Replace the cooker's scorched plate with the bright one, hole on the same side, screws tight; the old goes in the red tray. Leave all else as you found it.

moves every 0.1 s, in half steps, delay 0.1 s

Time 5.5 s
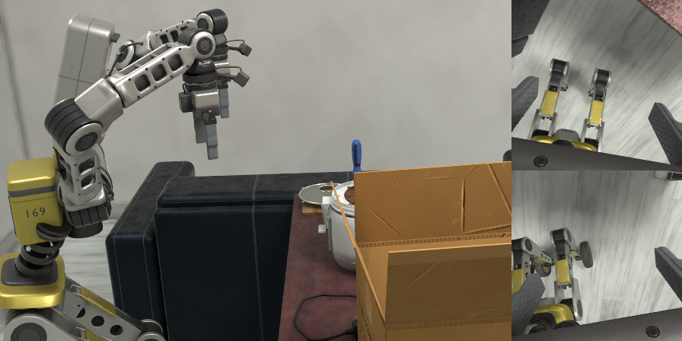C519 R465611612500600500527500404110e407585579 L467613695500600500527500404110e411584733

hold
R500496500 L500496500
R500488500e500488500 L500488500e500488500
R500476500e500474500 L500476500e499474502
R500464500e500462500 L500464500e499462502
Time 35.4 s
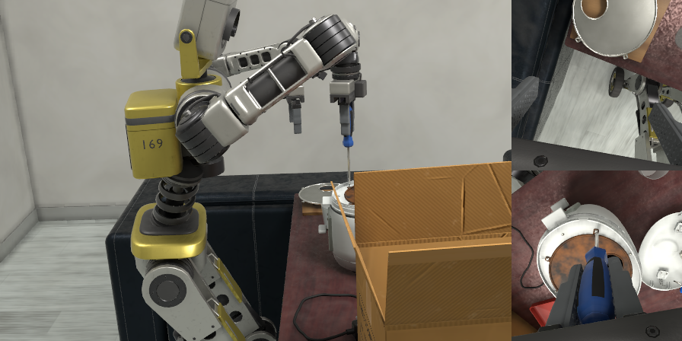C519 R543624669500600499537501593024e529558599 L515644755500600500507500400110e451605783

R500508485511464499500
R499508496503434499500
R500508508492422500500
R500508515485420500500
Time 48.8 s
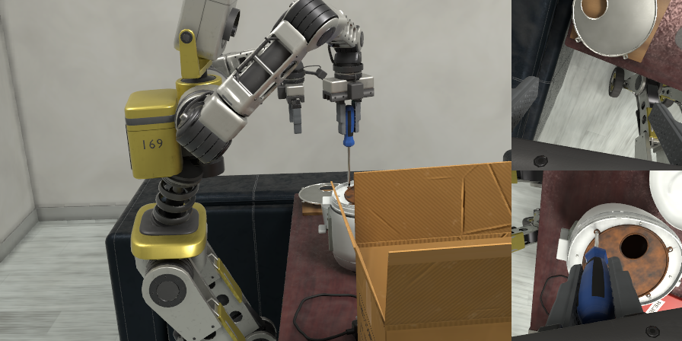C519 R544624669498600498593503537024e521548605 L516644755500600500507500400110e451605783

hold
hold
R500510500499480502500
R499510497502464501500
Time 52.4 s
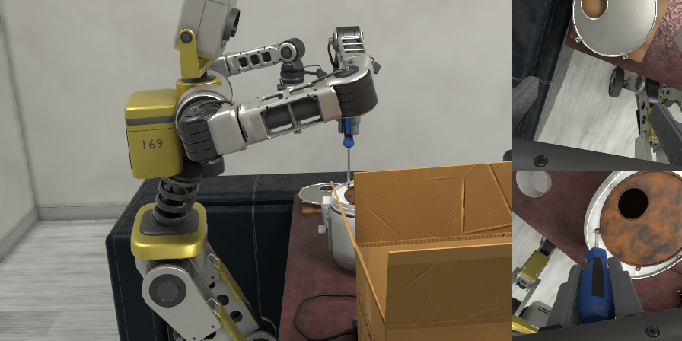C519 R544624668498600502582503442024e539582596 L516644755500600500507500400110e451605783

R499506502500494500500
hold
hold
R500500500500510500500
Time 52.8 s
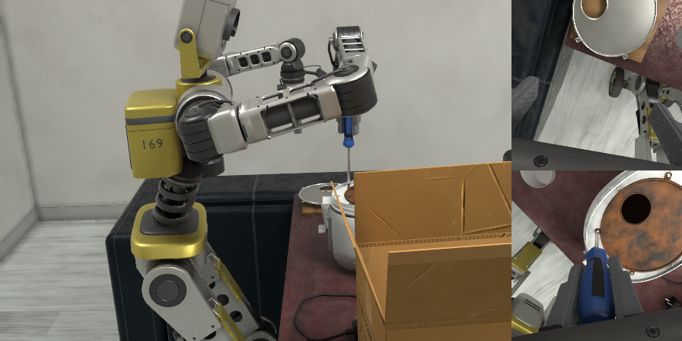C519 R544624668498600501586502449024e538581596 L516644755500600500507500400110e451605783

R500496500500524500500
R502494501500550500500
R502496501499576502500
R500498500497596501500
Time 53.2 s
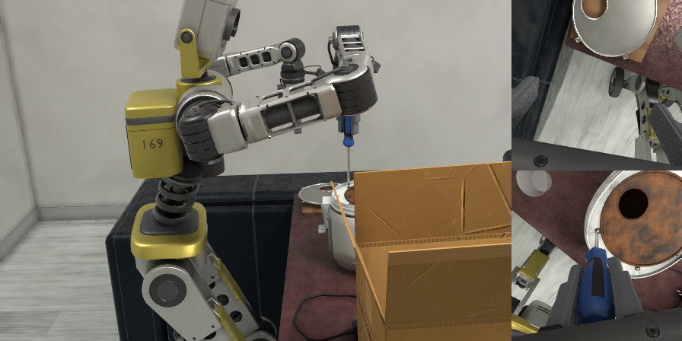C519 R544623668498600501569502427024e538579596 L516644755500600500507500400110e451605783

R500500500497608501500
R500500500497612501500e492476498
R500500500497614501500
R500500500497614501500
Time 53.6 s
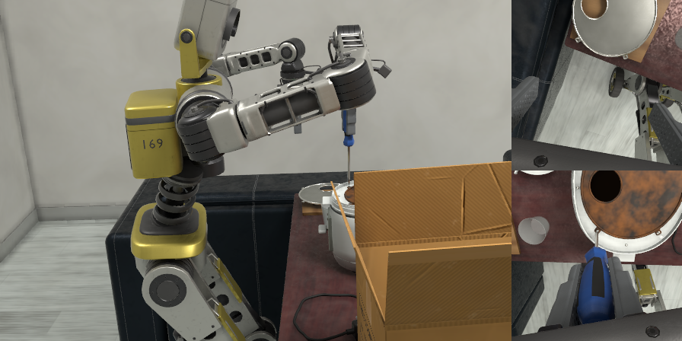C519 R544623668498600501496501400024e537575596 L516644755500600500507500400110e451605783

R499500502497614501500
R499500502497614501500
R501500503496612501500e490474505
R502500501496612501500
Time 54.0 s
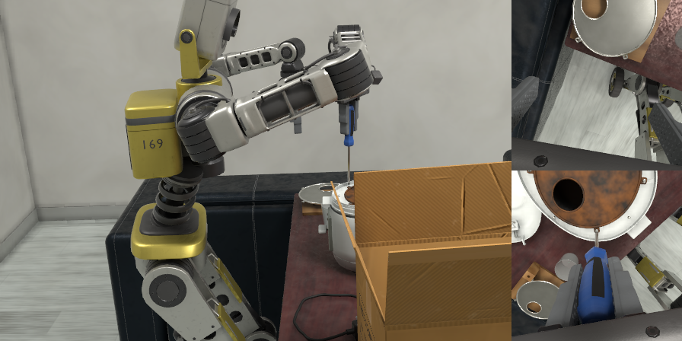C519 R544623668498600501429499429024e536572596 L516644755500600500507500400110e451605783

R500498500496614499500
R500498500496614499500
R499500502496614499500e486470506
R499500502498614499500
